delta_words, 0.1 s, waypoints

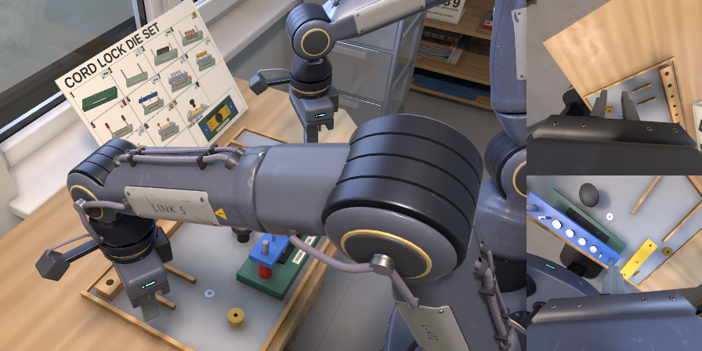R 86 571 709, 6 100 -2, -22 3 98, 0. L -159 579 389, 0 100 0, -51 0 86, 25. Base. Camera 740, 0 67 74, 100 0 0

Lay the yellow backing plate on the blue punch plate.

R right 2 away 4 cw 2 open 40 L right 0 B500500500
